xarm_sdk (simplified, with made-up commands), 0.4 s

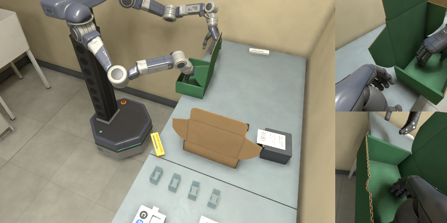R 611 -35 897, 1 -1 -100, 56 83 -1, 69, tips 15 4 124, 21 89 125, 4 88 125, -12 89 122, -28 91 108. L 623 187 986, -23 -34 -91, -88 46 5, 46, tips 15 -16 124, 22 -77 126, 4 -77 125, -12 -78 122, -27 -80 109. Base. Camera 880 -1022 1783, -26 61 -74, 92 40 0
right.set_servo_cartesian([611.1, -34.8, 897.3, -179.6, 0.8, 145.7])
right.set_gripper_position(613)
right.move_thumb(14.6, 4.5, 124.3)
right.move_index(21.1, 89.0, 125.4)
right.move_middle(4.0, 88.4, 125.0)
right.move_ring(-12.1, 89.2, 121.6)
right.move_little(-27.8, 91.3, 108.4)
left.set_servo_cartesian([622.8, 187.0, 985.8, 176.6, -24.3, -116.2])
left.set_gripper_position(407)
left.move_thumb(14.8, -16.5, 124.2)
left.move_index(21.6, -77.4, 125.6)
left.move_middle(4.0, -77.5, 124.9)
left.move_ring(-12.4, -77.9, 121.5)
left.move_little(-27.5, -79.7, 109.4)
base.move(0.0, 0.0, 0.0)

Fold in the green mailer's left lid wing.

right.set_servo_cartesian([606.2, -39.0, 877.9, -175.9, 0.0, 145.9])
right.set_gripper_position(609)
right.move_thumb(14.7, 4.5, 124.3)
right.move_index(21.2, 86.0, 126.1)
right.move_middle(4.0, 91.0, 128.0)
right.move_ring(-12.1, 89.4, 121.6)
right.move_little(-27.7, 91.5, 108.9)
left.set_servo_cartesian([660.4, 190.9, 986.1, 170.0, -34.4, -98.1])
left.set_gripper_position(404)
left.move_thumb(14.3, -16.2, 124.5)
left.move_index(21.5, -78.2, 125.2)
left.move_middle(4.0, -77.6, 124.8)
left.move_ring(-12.4, -78.1, 121.5)
left.move_little(-27.7, -79.7, 109.1)
base.move(0.1, 0.1, 0.0)
